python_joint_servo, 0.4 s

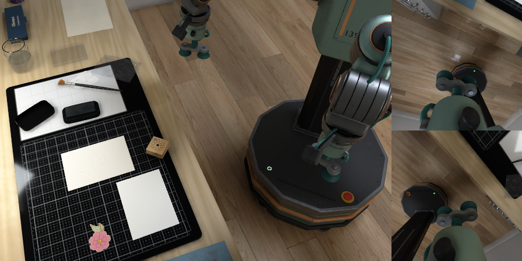R joints 147 -12 -60 139 -40 -24 133, 321 -415 129, 4 -1 -100, 24 -97 2, 40. L joints 135 -13 44 72 44 -58 144, 562 -48 188, 0 -2 -100, -62 -79 1, 40. Torso joints 515. Camera 992 -118 784, -55 -24 -80, -40 91 0
right.servo_j([2.562, -0.218, -1.052, 2.428, -0.704, -0.424, 2.318])
right.gripper.move(0.040)
left.servo_j([2.351, -0.235, 0.774, 1.248, 0.764, -1.006, 2.512])
left.gripper.move(0.040)
torso.move(0.515)

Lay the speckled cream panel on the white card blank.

right.servo_j([2.545, -0.207, -1.034, 2.399, -0.705, -0.401, 2.343])
left.servo_j([2.346, -0.238, 0.771, 1.242, 0.763, -1.007, 2.511])
